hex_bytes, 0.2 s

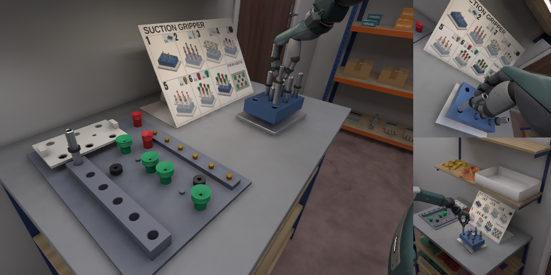R 213 191 641, 0 100 0, -52 0 85, 8, tips 14 34 124, 24 57 125, 6 56 125. Base. Camera 365, 3 54 84, 100 -5 0

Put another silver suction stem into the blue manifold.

7F07FE80280281580AFFF800800800800800800800800800800800800
